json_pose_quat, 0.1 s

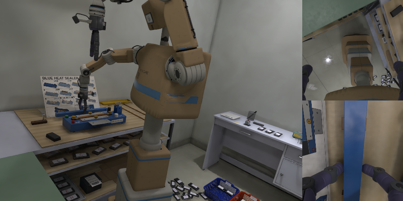R 311 -608 57, 0 0 -100, -38 93 0, 26, tips 0 -21 146, 0 22 146. L 341 58 526, 0 0 -100, 0 -100 0, 126, tips 0 75 146, 0 -74 147. Base. Camera 447 938 600, -39 -89 -25, -92 36 15
{"right": {"position": [0.311, -0.608, 0.057], "rotation": [0.000, 0.193, -0.981, -0.001], "gripper": 0.026, "thumb": [0.000, -0.021, 0.146], "index": [0.000, 0.022, 0.146]}, "left": {"position": [0.341, 0.058, 0.526], "rotation": [0.001, -1.000, 0.000, 0.001], "gripper": 0.126, "thumb": [0.000, 0.075, 0.146], "index": [0.000, -0.074, 0.147]}, "base": [0.000, 0.000, 0.000]}

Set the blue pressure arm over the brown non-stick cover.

{"right": {"gripper": 0.023, "index": [0.000, 0.019, 0.146]}}
